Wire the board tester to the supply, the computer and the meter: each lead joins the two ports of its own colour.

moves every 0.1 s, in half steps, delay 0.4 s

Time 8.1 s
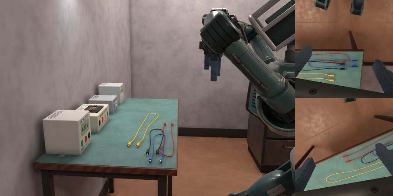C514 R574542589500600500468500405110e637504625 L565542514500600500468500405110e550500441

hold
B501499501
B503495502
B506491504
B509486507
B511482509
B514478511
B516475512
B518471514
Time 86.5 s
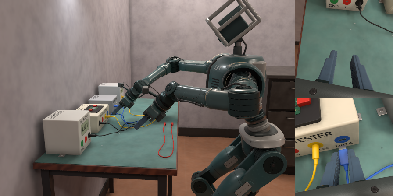C514 R452611631430571508510499599016e540549678 L491593521433571522531500595026e571548448

R485494504
R482498504
R486500501
R486498501
R486498501500500503500
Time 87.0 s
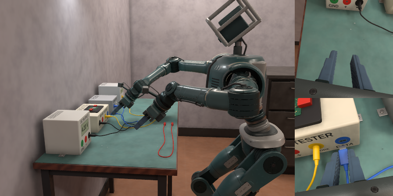C514 R450610631429570507511500599016e540549678 L491593521433571522531500595026e571548448

R483496501
R480496500
R477496500501500504500
R476494501
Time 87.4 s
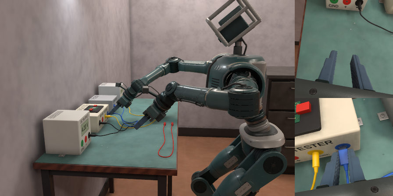C514 R448610632429570507511500599016e539549677 L491592521433571522531500595026e571548448

hold
hold
R490496500
R499498498500500503500
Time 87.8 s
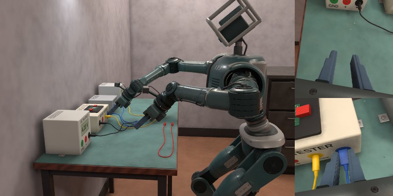C514 R447610632430571508511500599016e538550675 L491592521433571522531500595026e571548448

R499498498
R499498498
hold
hold
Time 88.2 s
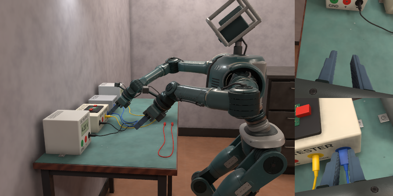C514 R447610632430570508511500599016e538550676 L491593521433571522531500595026e571548448

R499498498500498500514
R499494498 L501500504500502500500
R507480499 L509502521500512500500
R523460500 L516506543500524500500
R548442506500498500500 L527508573500540500500
R571438513500492500500e543458555 L534510595500552500500e463484514
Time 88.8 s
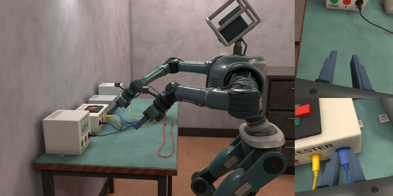C514 R447610632430571508510500599020e539550676 L491593521433571522531500595026e571548448

R590454524500486500500e561466571 L541510607500560500500e452478520
R604472532500482500500e576482580 L543510609500562500500e443478527
R607482536499482498500e585492578 L543512609500562500500e431476539
R600486533499482498500e586500567 L542512612500564500500
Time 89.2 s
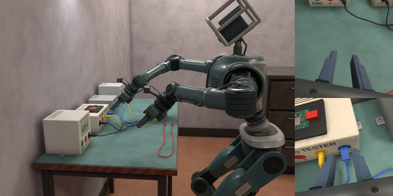C514 R454600632429570506509500600030e545543684 L495594533440571537552500585026e566546450

R578492525500486497500e574500552 L544510611502564499500
R554494516502490499500 L544510611502562499500
R527498509 L543514609501558502500
R508500504500498500500 L544520608501554502500
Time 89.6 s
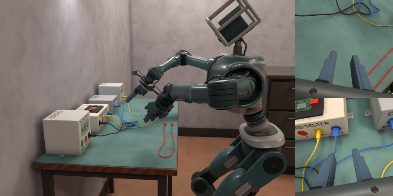C514 R476593639429570497496500600030e562540700 L505597557463571560585500552026e551541459

L541530600500540500500e428512590
R500502500 L535538590500526500500e439510591
L526534566501512502500
L518526542
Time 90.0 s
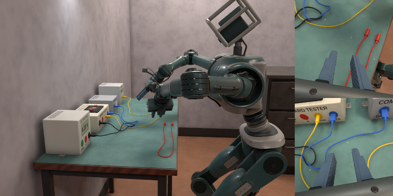C514 R486592642429570493490499599030e570541704 L514600582493571570600500510026e532541475

L509514521500500500500
hold
hold
L499500498
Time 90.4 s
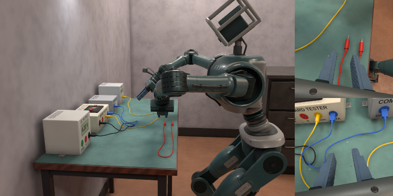C514 R486592642429570493490500599030e569540704 L521607599505571571600500492026e523542491

hold
hold
L499500498
hold
L499500498
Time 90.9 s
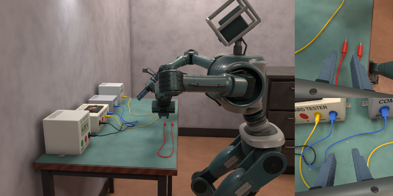C514 R486592642429570493490500599030e569540704 L522608601505571571600500492026e522542492

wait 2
L503512513
L505526529
L508540542
L510548545
L507544535
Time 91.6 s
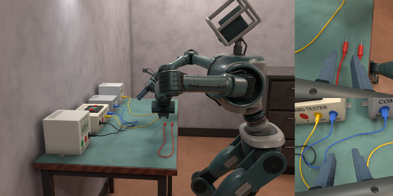C514 R486592642429570493490500599030e569540704 L522609602505571571600500492026e522543493

L503536520e492524529
L500520510e496510511
Le499504506
hold
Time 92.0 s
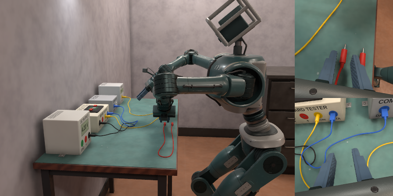C514 R486592642429570493490500599030e569540704 L523618610506571570600500492026e518548504

L502500499500500500474
hold
hold
hold
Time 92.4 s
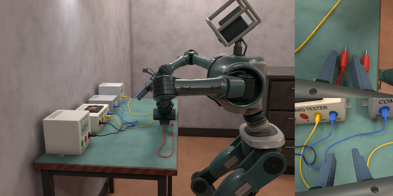C514 R486593642429570493490500599030e570541704 L523621612505571571600500492026e517549505

hold
hold
hold
hold
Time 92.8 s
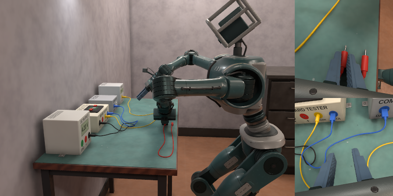C514 R486592642429570493490500599030e570541704 L524621612505571571600500492011e518550505

L492478493500496500500
L482454484500492500500
L466432466500482500500
L448428447499472498500e526452439
L430450428500460500500
L419478413500450500500
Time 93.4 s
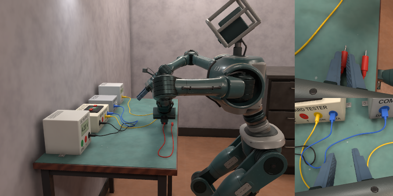C514 R486592642429570493490500599030e570541704 L522616610503570571600500495011e518547502

L415494409500446500500
L414498407500446500500e536518436
L413502406500446500500e535516444
L413500406500446500500e531516458
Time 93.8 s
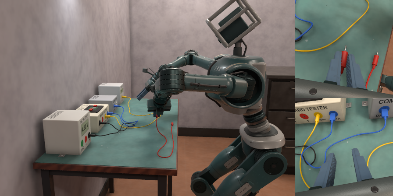C514 R486592642429570493490500599030e570541705 L507605595483571569597500524011e525541487

L415500404500446500500e527514466
L415500404500446500500e522510473
L416500406500446500500
L416500406498446501500
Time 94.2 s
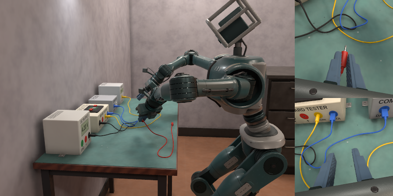C514 R486592642429570493490500599030e570541705 L491605577460571558582500557011e531544477

L416502403497444500500
L414502407500446500500e493502508
L413514421500454500500e484502518
L412526440500464500500e474514528
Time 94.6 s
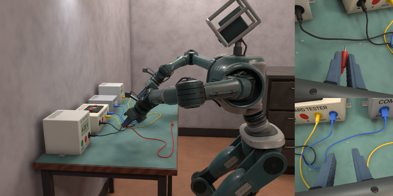C514 R486592642429570493490500599030e570541704 L470605553438571534548500588011e537548470

L428532467500478500500e474518531
L451530490e478512527
L477518503
L492506503
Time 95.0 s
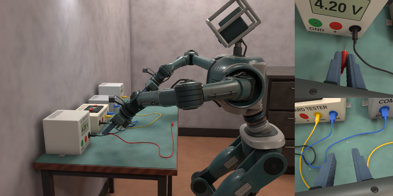C514 R486592642429570493490500599030e570541704 L450608535430571510514500599011e533549473

hold
hold
hold
hold
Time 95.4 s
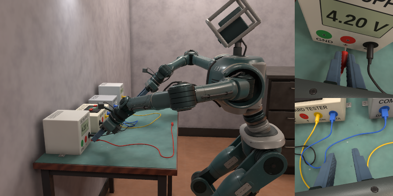C514 R486592642429570493490500599030e570541704 L443612534430571508511500599011e530551477

hold
L501500502
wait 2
L496496501499498498500
L491494502
L488494504
L487498503
L484498502
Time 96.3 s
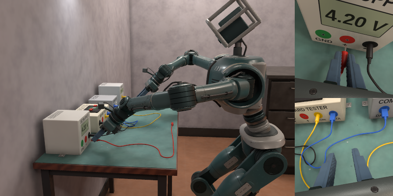C514 R486592642429570493490500599030e570541704 L444612534430571508511500599011e530551477

L483498501501500502500
L481496502501500504500
L480494503
L478494502
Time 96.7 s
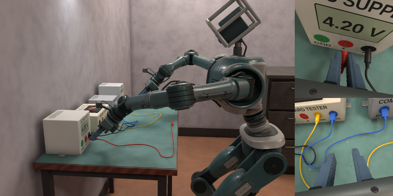C514 R486592642429570493490500599030e570541704 L441611535430571507510500599011e529551479

L476494501501500504500
L481494502
hold
L494496499500500503500
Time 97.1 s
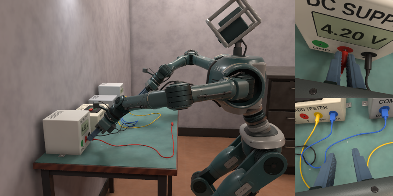C514 R486592642429570493490500599030e570541704 L438612535431572507510500600011e527551481

L504496499501500502500
L506498501
L506498501500500500500
hold
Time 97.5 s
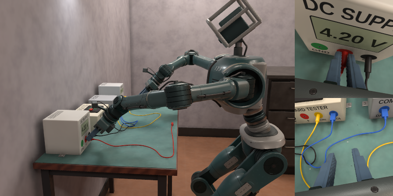C514 R486592642429570493490500599030e570541704 L437612535431572507510500600011e527551482

hold
L503498500500500500514
L503496500
L511478501
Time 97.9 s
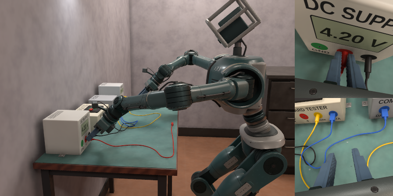C514 R486592642429570493490500599030e570541705 L437612535430571507510500600011e527552481

L524458501500502500500
L551446516500514500500e524468469
L575446537500530500500e533468458
L591466558500544500500e533480461
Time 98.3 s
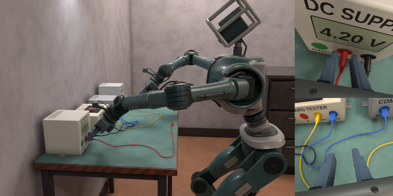C514 R486592642429570493490500599030e570541704 L439610535430571507510500600025e528551480

L600490572500554500500e530492467
L602502578500558500500e521496478
L603502579500560500500
L603502579500560500500
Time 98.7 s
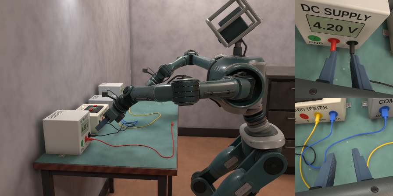C514 R486592642429570493490500599030e570541704 L453599543433571521530500595025e534545473

L605504578500560500500
L605504578500560500500
L605502578500560500500e487490516
L605502578499560498500e479486525
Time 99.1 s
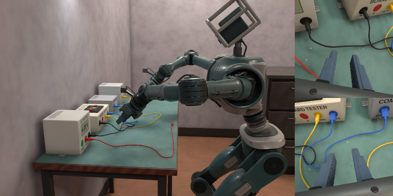C514 R486592642429570493490500599030e570541704 L476599560448571547567500574025e538544468

L603502576499560498500e472492535
L602504575502558499500e468502538
L604508574502554499500e463506550
L598522570500540500500
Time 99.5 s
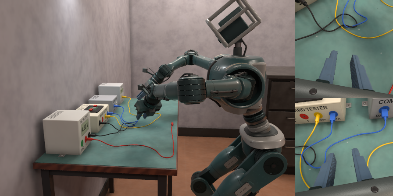C514 R486592642429570493490500599030e570541704 L499600577474571565593501537025e535543472

L588534566500526500500
L567534549502514499500
L545528531502506499500
L521516514
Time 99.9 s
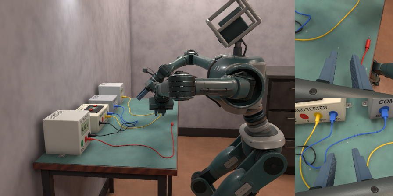C514 R486592642429570493490500599030e570541704 L521602593500571570600500500025e527543482

hold
L500500500
hold
L500502503
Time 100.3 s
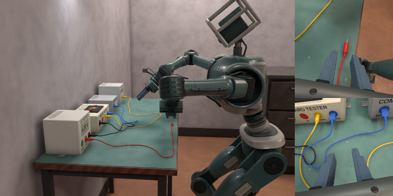C514 R486592642429570493490500599030e570541704 L532608600505571570600500493025e523547490

L501512514
L504524528
L507538541
L507548545e482542552
L507546535e488538540
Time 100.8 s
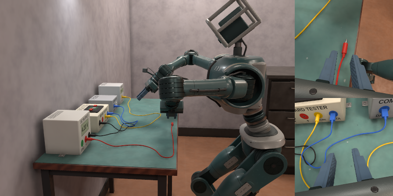C514 R486592642429570493490500599030e570541704 L532609602505571570600500493025e522548492

L503534520e495530522
L501518507e499518508
Le501508504
hold
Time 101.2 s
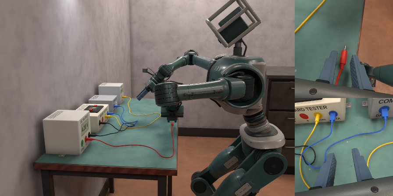C514 R486592642429570493490500599030e570541704 L533618610506571570600500492025e519556501

L500500500500500500475
hold
hold
hold
hold
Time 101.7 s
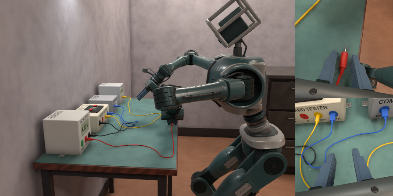C514 R486592642429570493490500599030e570541704 L533621611505571570600500493025e518558502

hold
hold
hold
L493480501500496500500
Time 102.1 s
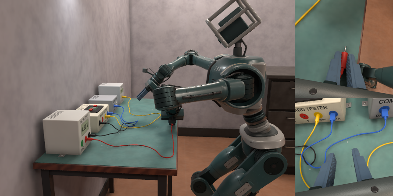C514 R486592642429570493490500599030e570541704 L533621611505571570600500493011e518558502

L483456501500492500500e499466496
L460434498500480500500
L438426495500466500500
L419448490500452500500
L402476488500442500500e499508496
Re500498500 L393494487500438500500e498518507
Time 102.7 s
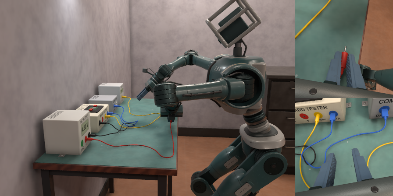C514 R486592642429570493490500599030e570541704 L529612611500571571600500501011e519553501

L393498487501436502500e495520517
L395500486501434502500e493518526
L396500485498436501500
L398500486498436501500
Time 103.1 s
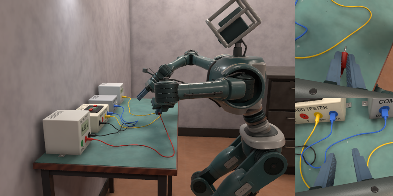C514 R486592642429570493490500599030e570541704 L508605609472571564592500540011e519553500

L396500485500436500500
L396500485500436500500e491506560
L396504485500438500500e493502569
L399516491498448501500e498508568
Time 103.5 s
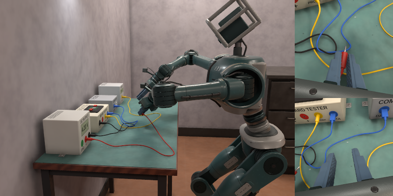C514 R486592642429570493490500599030e570541704 L485605606444571543562500579011e517557508

L404530494498460501500e500516571
L426534500501478502500
L453528501501492502500
L478516502
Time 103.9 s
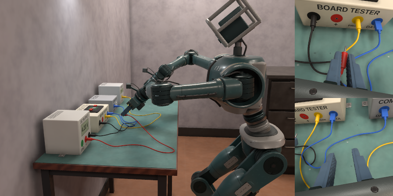C514 R486592642429570493490500599030e570541704 L463606603431571515521500598011e516558522

L494506502
hold
hold
L491500502499500498500
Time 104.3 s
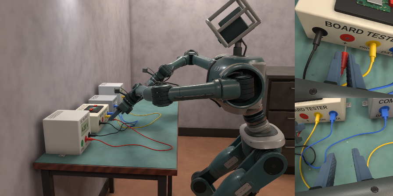C514 R486592642429570493490500599030e570541704 L451611602429571507510500600011e516561529

L483498501500500497500
L481498502
L484498502
L487498503
